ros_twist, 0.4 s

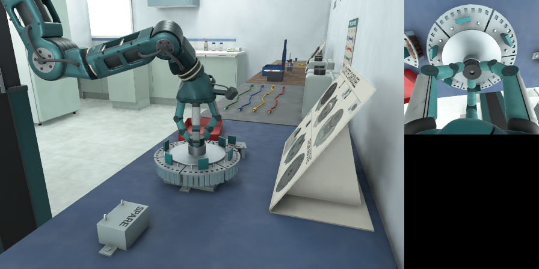R 471 177 105, 0 0 -100, -54 -84 0, 31, tips 0 -24 149, 22 13 151, -18 11 151. Camera 797 -429 350, -43 84 -33, 89 45 0

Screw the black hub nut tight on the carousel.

twist: {linear: {x: 0.000, y: -0.001, z: 0.000}, angular: {x: 0.00, y: 0.01, z: -0.50}}
gripper: {position: 0.036}
thumb: {thumb_x: 0.000, thumb_y: -0.031, thumb_z: 0.009}
index: {index_x: 0.051, index_y: 0.030, index_z: 0.023}
middle: {middle_x: -0.052, middle_y: 0.030, middle_z: 0.025}
